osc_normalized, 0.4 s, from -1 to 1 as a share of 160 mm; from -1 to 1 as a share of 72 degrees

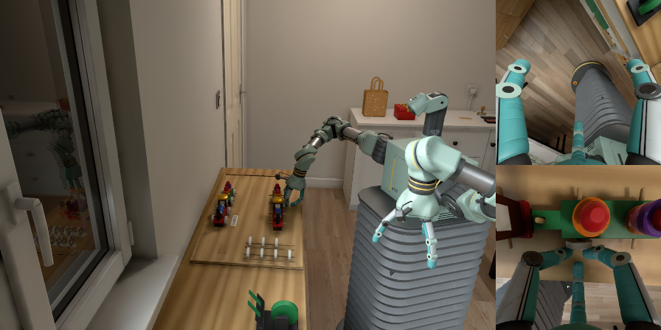R 372 -435 813, 25 -8 -97, -72 -69 -13, 18, tips 0 -18 145, 14 8 145, -14 8 145. L 364 398 1131, 0 0 -100, 85 -52 0, 142, tips 0 82 147, 71 -41 147, -71 -41 147. Base. Camera 965 1107 1697, -23 -89 -39, -97 25 0

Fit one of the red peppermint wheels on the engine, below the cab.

[0.000, -0.003, -0.003, 0.000, 0.000, 0.000, 0.67, 0.000, 0.000, 0.000, 0.000, 0.000, 0.000, 0.000, 0.000, 0.000, 0.000, 0.000, 0.000, 0.000, 0.000, 0.000, -1.00, 0.000, 0.000, 0.000, 0.000, 0.000, 0.000, 0.000, 0.000, 0.000, 0.000, 0.000, 0.000]
